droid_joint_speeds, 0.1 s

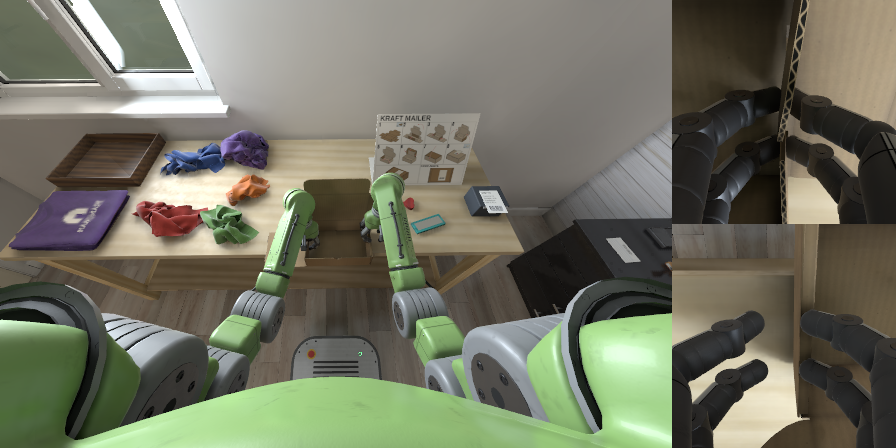R joints -8 -7 47 69 53 -138 -31, 493 -142 892, 1 0 -100, -3 100 0, 22, tips 18 -20 147, 18 18 146, -18 18 146, -18 -20 146. L joints -13 -2 35 68 44 -125 -31, 490 103 834, 0 0 -100, -3 100 0, 0, tips 18 5 146, 18 -7 145, -18 -6 146, -18 6 145. Torso joints 767. Base. Head 0 58. Camera 98 0 1600, 53 0 -85, -1 -100 0

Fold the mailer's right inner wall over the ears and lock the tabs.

[0.00, -0.01, 0.02, 0.00, 0.02, -0.02, 0.01, 0.77, 0.000, 0.000, 0.000, 0.000, 0.000, 0.000, 0.000, 0.000, 0.000, 0.000, 0.000, 0.000, 0.00, 0.00, 0.00, 0.00, 0.00, 0.00, 0.00, 1.00, 0.000, 0.000, 0.000, 0.000, 0.000, 0.000, 0.000, 0.000, 0.000, 0.000, 0.000, 0.000, 0.000, 0.000, 0.000, 0.00, 0.00, 0.00]
